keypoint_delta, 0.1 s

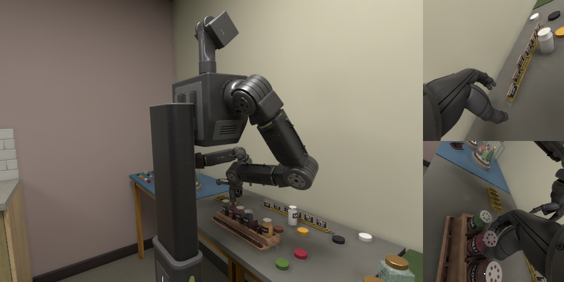R 90 421 1064, 0 100 -1, 6 1 100, 30, tips 13 15 104, 20 59 105, 5 58 105, -8 34 50, -15 29 52. L 239 384 1239, 0 100 0, -100 0 -7, 58, tips 12 -4 105, 20 -75 106, 5 -75 106, -8 -34 55, -17 -32 51. Base. Camera 1341, 0 11 99, 100 3 0

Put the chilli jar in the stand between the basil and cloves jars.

R500503500501501515499500486t501524493i498488497m500488496r500500500l501500500 L500500500495500500504500500t500501500i500500500m500500500r500500500l500500500 B500500500
